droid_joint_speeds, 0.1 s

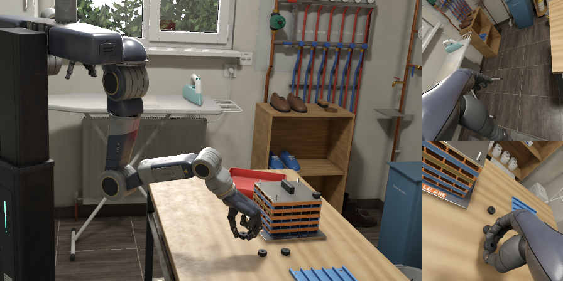R joints 90 1 -17 108 17 -75 -26, 246 -534 64, 0 0 -100, 68 -73 0, 18, tips 15 30 124, 24 63 125, 6 63 126, -10 43 56, -22 42 51. L joints -95 -66 144 125 79 -113 19, 336 358 363, 0 0 -100, -100 0 0, 96, tips 15 12 123, 21 -106 124, 4 -106 125, -13 -107 122, -28 -104 102. Torso joints 657. Base. Camera -905 -1399 746, 72 63 -28, 67 -74 6

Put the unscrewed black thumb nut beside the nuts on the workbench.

[0.06, -0.14, 0.15, -0.26, 0.07, 0.34, -0.11, 0.97, 0.000, 0.000, 0.000, 0.000, 0.000, 0.000, 0.000, 0.000, 0.000, 0.000, 0.000, 0.000, 0.000, 0.000, 0.000, 0.00, 0.00, 0.00, 0.00, 0.00, 0.00, 0.00, 0.00, 0.000, 0.000, 0.000, 0.000, 0.000, 0.000, 0.000, 0.000, 0.000, 0.000, 0.000, 0.000, 0.000, 0.000, 0.000, 0.000, 0.000, 0.000, 0.00]
